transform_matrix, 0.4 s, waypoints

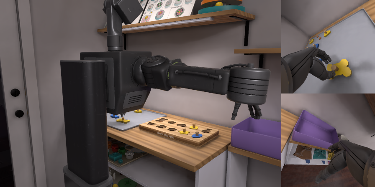R 402 -399 218, 0 1 -100, 85 -52 0, 81, tips 13 -10 103, 18 89 104, 3 90 105, -11 90 102, -24 88 86. L 455 439 58, 0 0 -100, -81 -59 0, 29, tips 13 -19 104, 20 -60 105, 6 -60 105, -8 -34 55, -18 -33 50. Base. Camera -526 -718 480, 70 69 -18, 70 -71 -1
right matrix: 0.522 0.853 0.001 0.402 0.853 -0.522 0.006 -0.399 0.005 -0.002 -1.000 0.218; gripper: 0.081; thumb: 0.013 -0.010 0.103; index: 0.018 0.089 0.104; middle: 0.003 0.090 0.105; ring: -0.011 0.090 0.102; little: -0.024 0.088 0.086
left matrix: 0.585 -0.811 0.004 0.455 -0.811 -0.585 0.001 0.439 0.001 -0.004 -1.000 0.058; gripper: 0.029; thumb: 0.013 -0.019 0.104; index: 0.020 -0.060 0.105; middle: 0.006 -0.060 0.105; ring: -0.008 -0.034 0.055; little: -0.018 -0.033 0.050
base: 0.000 0.000 0.000

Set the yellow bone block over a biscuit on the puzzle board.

right matrix: 0.522 0.853 0.001 0.402 0.853 -0.522 0.006 -0.399 0.006 -0.002 -1.000 0.218
left matrix: 0.585 -0.811 0.004 0.454 -0.811 -0.585 0.001 0.438 0.002 -0.004 -1.000 0.050; middle: 0.006 -0.061 0.105; little: -0.017 -0.033 0.049
